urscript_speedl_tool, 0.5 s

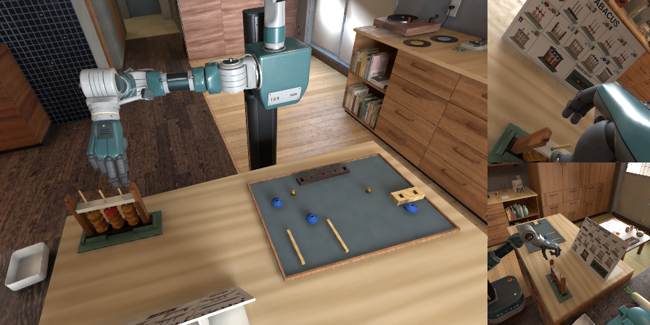R -325 439 502, -8 100 -3, 22 -1 -97, 46, tips 15 16 124, 23 78 126, 6 77 125, -10 40 66, -22 39 59. Base. Camera 1444, -4 64 77, 100 6 0

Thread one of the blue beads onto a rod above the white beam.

speedl(in_tool([0.224, 0.019, 0.030, 0.01, 0.06, 0.00]), a=5)
rq_move(133)
set_thumb([0.000, 0.000, 0.000])
set_index([0.000, 0.000, 0.000])
set_middle([0.000, 0.000, 0.000])
set_ring([0.000, 0.000, 0.000])
set_little([0.000, 0.000, 0.000])
set_base([0.000, 0.000, 0.000])
